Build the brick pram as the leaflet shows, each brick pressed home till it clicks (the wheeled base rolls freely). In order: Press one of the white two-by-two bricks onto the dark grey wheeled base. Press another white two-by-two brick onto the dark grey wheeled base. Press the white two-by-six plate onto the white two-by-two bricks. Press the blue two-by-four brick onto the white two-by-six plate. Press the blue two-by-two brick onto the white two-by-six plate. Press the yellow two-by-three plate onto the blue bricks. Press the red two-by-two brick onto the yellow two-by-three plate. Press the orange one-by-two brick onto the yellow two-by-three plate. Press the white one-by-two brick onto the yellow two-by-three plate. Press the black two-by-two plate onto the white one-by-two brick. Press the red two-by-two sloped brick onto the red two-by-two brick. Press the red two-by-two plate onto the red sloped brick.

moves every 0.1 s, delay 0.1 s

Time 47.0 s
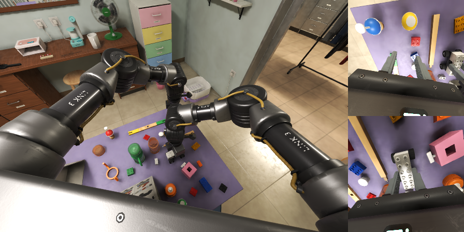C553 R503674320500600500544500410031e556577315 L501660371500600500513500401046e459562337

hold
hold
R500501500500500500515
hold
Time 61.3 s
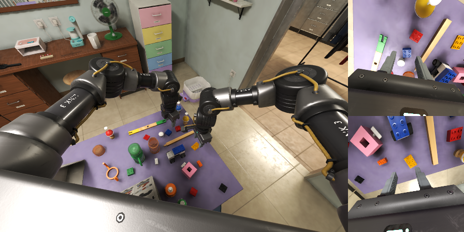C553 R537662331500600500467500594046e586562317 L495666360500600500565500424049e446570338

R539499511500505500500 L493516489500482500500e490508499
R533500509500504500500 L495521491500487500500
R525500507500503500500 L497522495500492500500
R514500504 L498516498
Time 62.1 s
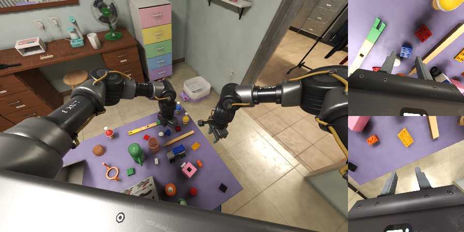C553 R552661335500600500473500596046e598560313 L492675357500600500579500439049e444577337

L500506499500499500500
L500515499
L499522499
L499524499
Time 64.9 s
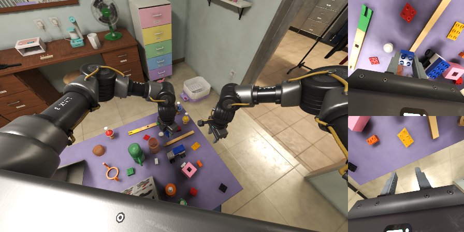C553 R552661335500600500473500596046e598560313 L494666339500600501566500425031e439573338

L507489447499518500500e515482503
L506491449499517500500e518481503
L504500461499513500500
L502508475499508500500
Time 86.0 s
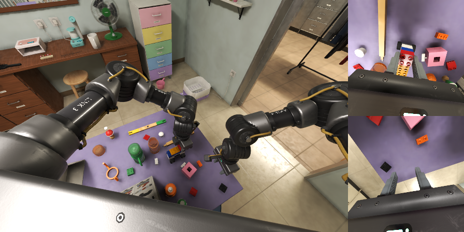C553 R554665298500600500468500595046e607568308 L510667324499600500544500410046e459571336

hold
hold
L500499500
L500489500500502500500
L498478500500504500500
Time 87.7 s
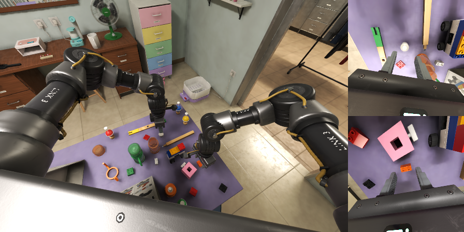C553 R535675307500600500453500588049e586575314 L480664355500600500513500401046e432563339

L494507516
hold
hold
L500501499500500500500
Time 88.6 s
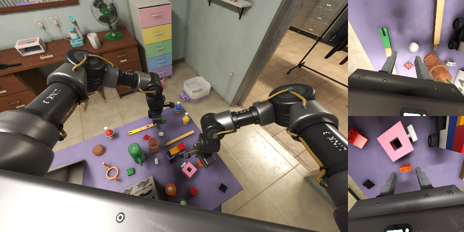C553 R535677307500600500453500588049e586577314 L479666359500600500510500401046e432563339

R500523499
R499517500
R500511500
R500506500
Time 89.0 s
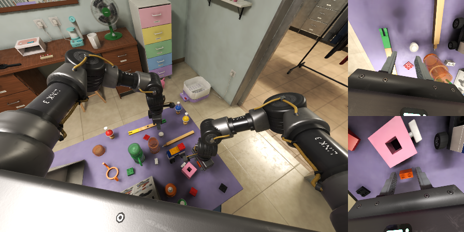C553 R535686307500600500453500588049e585583312 L479666359500600500510500401046e432563339

R500503500
hold
R500501500500500500460
R500501500500500500460
R500501500500500500460
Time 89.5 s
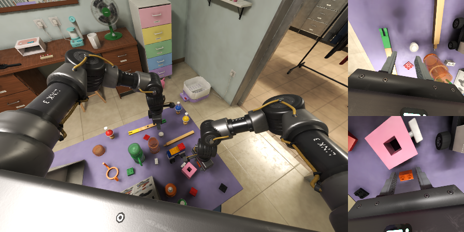C553 R535686307500600500453500588049e585583312 L479666359500600500510500401046e432563339

R500501500501500500460
R500501500500500500469
R500501500500500500500
hold
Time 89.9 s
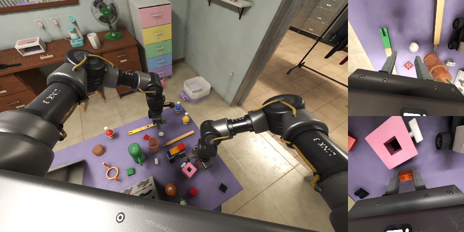C553 R535686307500600500453500588031e585583312 L479666359500600500510500401046e432563339

hold
R500489500
R499475500
R496462500
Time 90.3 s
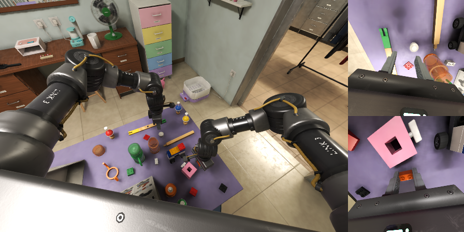C553 R535681307500600500453500588031e586579313 L479666359500600500510500401046e432563339

R490456501
R480456504
R469461507499501499500
R461471512
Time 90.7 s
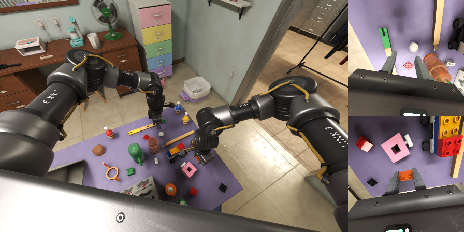C553 R527663309500600500453500588031e580567317 L478666359500600500510500401046e432563339

R457479518500502500500
R456487522
R458493524
R468503519500501500500
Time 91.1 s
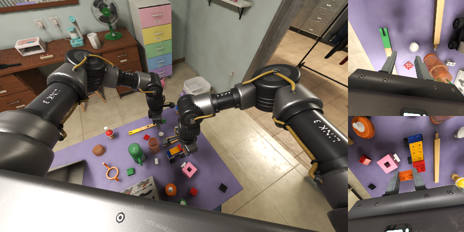C553 R510656317500600500455500589031e563562319 L479666359500600500510500401046e432563339

R481511512
R492510506
R497505502
hold
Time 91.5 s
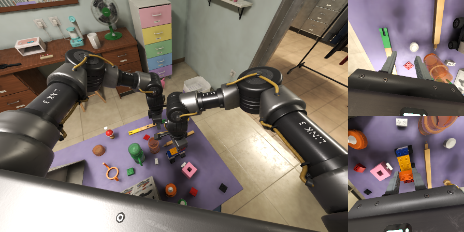C553 R504659320501600500455501590031e558564318 L479666359500600500510500401046e432563339

hold
hold
R500505499
R500509499
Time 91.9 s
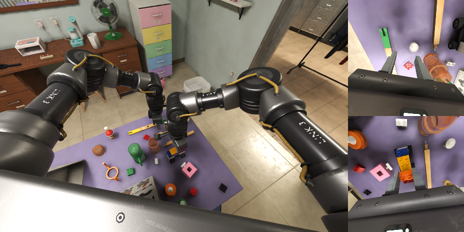C553 R504660320500600500455500590031e558565318 L479666359500600500510500401046e432563339

R501511499
R502511500
R502508501
hold
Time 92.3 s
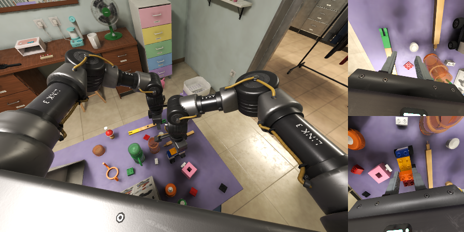C553 R505664320500600500455500590031e558567318 L479666359500600500510500401046e432563339

R500501500
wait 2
R500502500
hold
R500503500
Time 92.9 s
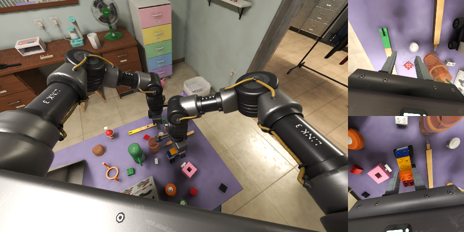C553 R505664320500600500455500590031e558567318 L479666359500600500510500401046e432563339

R499504500
R499505500
R500506500
R500507500
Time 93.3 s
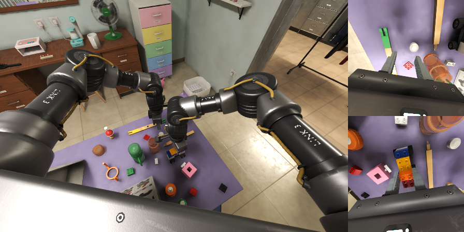C553 R504665320500600500455500589031e557568318 L479666359500600500510500401046e432563339

R500507500
hold
hold
R501504500
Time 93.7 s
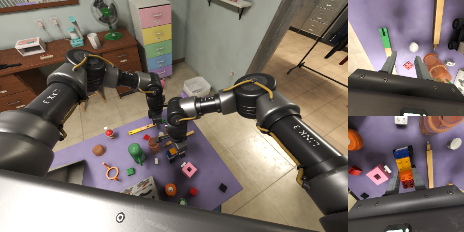C553 R504665321500600500455500589031e557569318 L479666359500600500510500401046e432564340

R501502500
hold
hold
hold
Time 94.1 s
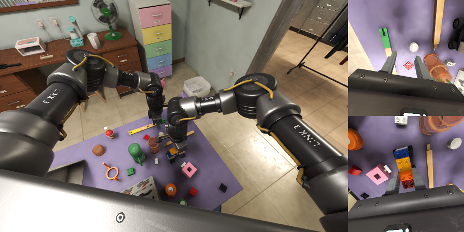C553 R505665320500600500455500589031e557568317 L479666359500600500510500401046e432563339

R500502500500501501515
hold
R500502500500500500500
hold
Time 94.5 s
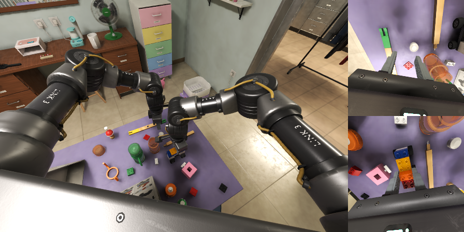C553 R505665320500600500456500590041e558569317 L479666359500600500510500401046e432563339

hold
R501492499
R504480497
R514478491500502500500
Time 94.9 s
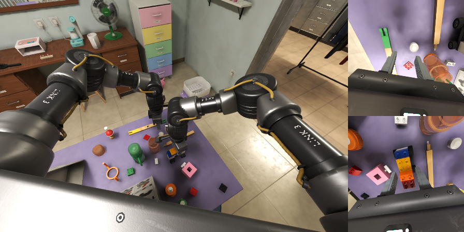C553 R505663320500600500456500590046e559566318 L479666359500600500510500401046e432563339

R528488482500504500500 L501501500500500500505
R538497476500505500500 L504498493
R541501474500506500500e537496499 L509494482500499500512
R540502473500506500500e535494498 L513490469500498500500
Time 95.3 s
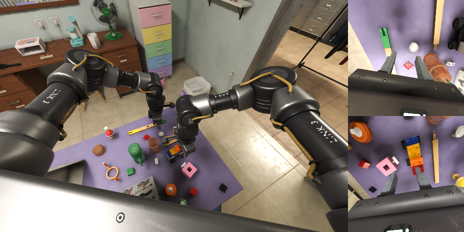C553 R517658312500600500461500592046e573564318 L480665357500600500511500401057e432563339

R540501473500505500500e536496496 L517487459500498500507
R536501476500505500500 L519485454500498500500
R531501480499504500500 L520485452500498500508e514489502
R521502487499503500500 L519485451499498500500
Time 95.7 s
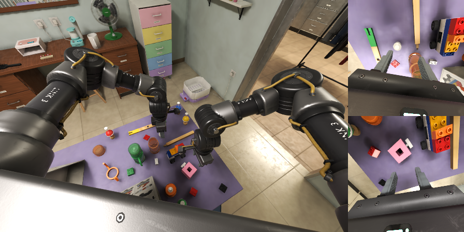C553 R534658301499600501469499595046e586564316 L488658337500600501514501401073e435560340

R509501494 L516486452499497501503
L504490452499497500500
L487498454500497500500
R499502500 L472509460
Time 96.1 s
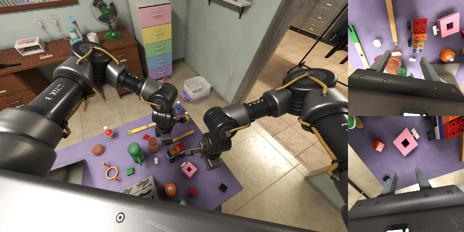C553 R536657300499600500470500595046e588564316 L490653320500600500517500402076e439559340

L465519470499498500500
L470530479e479521496
L480539488e485526494
L490540494
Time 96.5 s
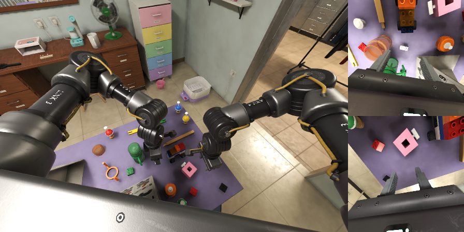C553 R536658300500600500470500595046e589565316 L479663309500600500520500402076e433570338

L496535497
L500523499
L500511500
L500503500
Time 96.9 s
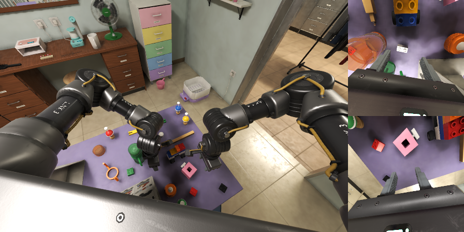C553 R536659300500600500470500595046e588565316 L477675307500600500520500402076e431579336

hold
hold
R496501505499499503491 L500510500500499500500
R490500510497498508479 L500520499
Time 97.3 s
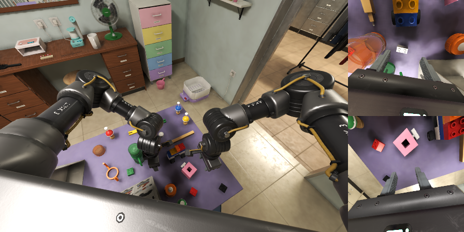C553 R535659301497600499469500595039e589565316 L477678308500600500521500402076e431580336

R485500514496498513500 L500525499
R482500517495498515485 L500523500
R481500518494497516500 L500517500
R480499518494497517493 L500511500501500500460
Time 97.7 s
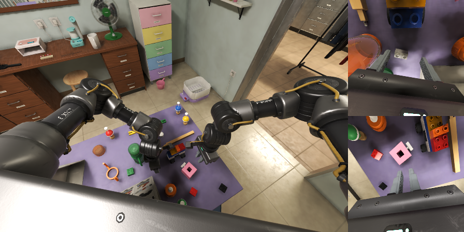C553 R528658307479597492466500594016e599568312 L477685307500600500521500402076e430586333

R479498517494497517500 L500506500501500500460
R479498516494497517500 L500503500500500500460
R480497517493497517500 L500501500500500500460
R480498516493497517492 L500501500500500500460
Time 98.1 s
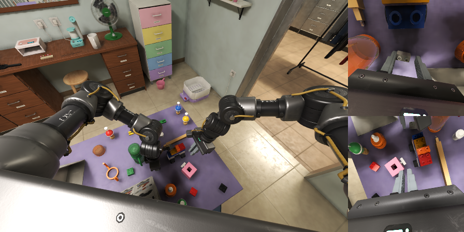C553 R519657315455587480461500592002e603573309 L477686307500600500521500402032e430587333

R480497516493498517500 L500501500500500500468
R480498514493498517500
R480497514493497516500
R481497513493497515500
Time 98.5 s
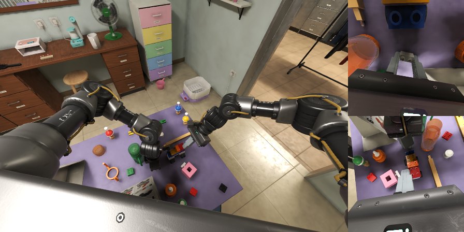C553 R512655320439574471458500591000e602579308 L477686307500600500521500402031e430587333

R484497511494498513500
R488499508496499510500
R494500504498499506500
hold
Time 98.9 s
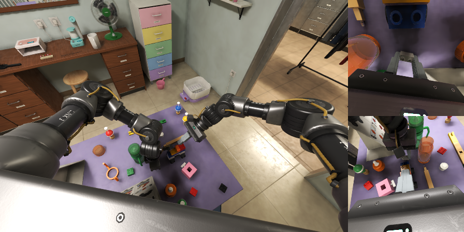C553 R507654323430562465455500590000e598582308 L477686307500600500521500402031e431587333

R500501500500500500500
hold
hold
R501511500 L500491500
R501519501 L501479500e503478509
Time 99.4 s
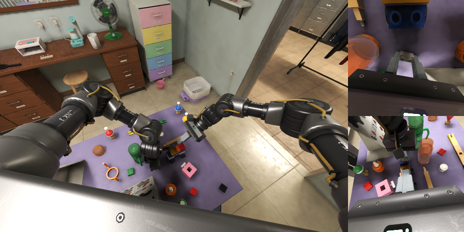C553 R507655324430562465455500590000e597583308 L477685307500600500521500402031e430587333

R501518500 L503466501500499500500
R500511500 L507461503500497500500
L517462508500493500500
L526466512499489500500
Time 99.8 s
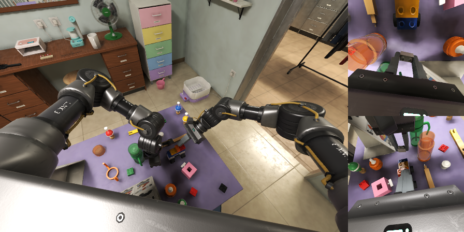C553 R507660324430562465455500589000e595586308 L480670309500600501525501403031e434575337

L532471514499487501500
L533476515500486500500
L525489512500489500500
L515502507500493500500
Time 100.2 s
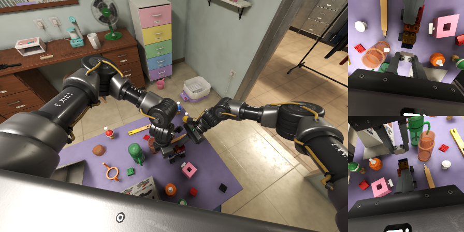C553 R507660324430562465455500590000e595586308 L492660314500600500543500409031e443567339

L507506503
hold
hold
hold
L498508499e501498500
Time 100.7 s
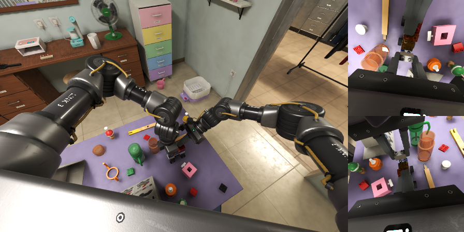C553 R507660324430562465455500590000e595585308 L494661315500600500545500411031e445568339

L496515499
L497514499500501500500
L499509500
hold
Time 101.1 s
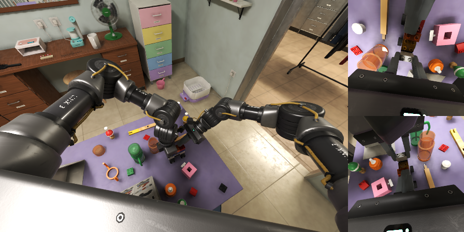C553 R507660324430562465455500590000e596586308 L493665315500600500544500410031e445571338

hold
hold
L501501500
L501502500
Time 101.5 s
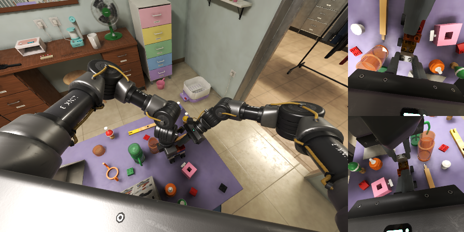C553 R507660324430562465455500590000e595586308 L493666315500600500544500410031e445571338

L501503500
L500504500
L500504500
L500506500
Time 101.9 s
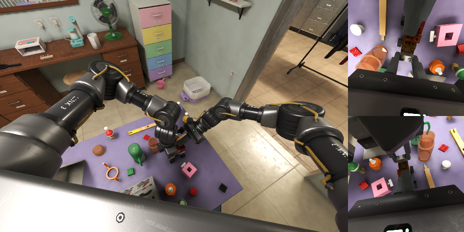C553 R507660324430562465455500590000e595586308 L494666315500600500544500410031e445571338

L500507500
L499507500
hold
R500502501
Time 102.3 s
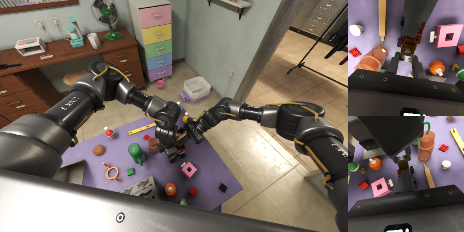C553 R507660324430562465455500590000e595586308 L494667315500600500544500410031e445572338

L499504500
L499502500
L500502500
hold
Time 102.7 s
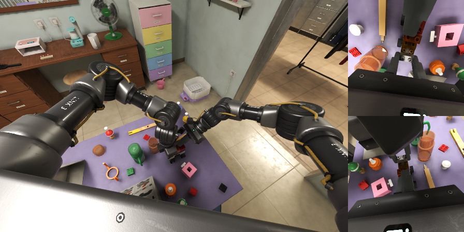C553 R507660324430562465455500590000e595586308 L493667315500600500544500410031e445572338

hold
hold
L500502500500500500515
hold
